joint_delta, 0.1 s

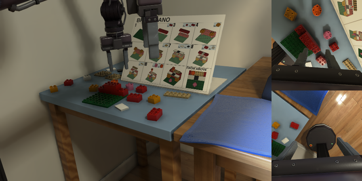R joints 4 -3 -42 99 2 -105 41, 372 44 1011, 0 0 -100, 0 -100 0, 110. L joints 48 77 -104 96 -36 -14 24, 282 422 871, 0 1 -100, 98 18 0, 47. Torso joints 945. Base. Camera 314 -541 1129, 2 94 -35, 99 -6 -9

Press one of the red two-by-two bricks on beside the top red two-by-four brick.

R500500500500500500500500 L544441449435508526306500
